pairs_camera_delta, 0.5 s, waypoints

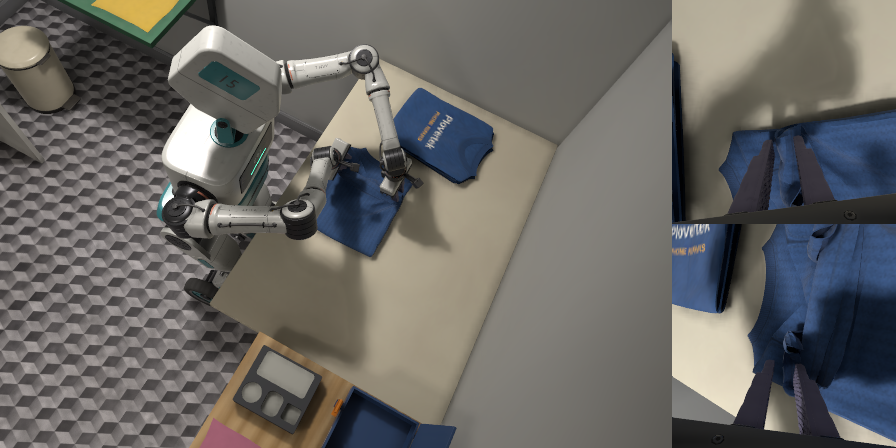R 32 -215 1825, 26 -7 96, -46 87 18, 26. L 208 -102 1798, 14 34 93, -50 84 -23, 26. Base. Camera 2405, 9 -40 -91

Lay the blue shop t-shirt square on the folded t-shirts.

R: position x=+36 y=-36 z=+15 rotation rx=+10.2 ry=+5.7 rz=-1.6 | L: position x=+31 y=-59 z=+24 rotation rx=+4.4 ry=+0.5 rz=-0.1 | base forward=+0 left=+0 turn_left=+0.0
